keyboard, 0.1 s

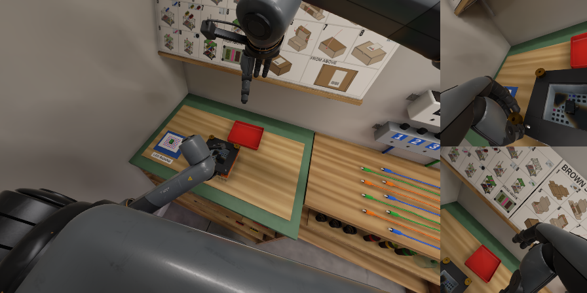R 77 261 378, 0 100 0, 27 0 96, 96, tips 17 -13 122, 29 106 123, 6 107 125, -18 107 121. L -98 580 354, 1 100 -1, 38 -1 -93, 19, tips 17 -29 123, 25 -64 124, 6 -65 124, -14 -42 57. Base. Head 16 56. Camera 714, 0 83 56, 100 0 0

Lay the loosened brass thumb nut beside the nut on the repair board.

L> a7 e8 x15 thumb 0 1 1
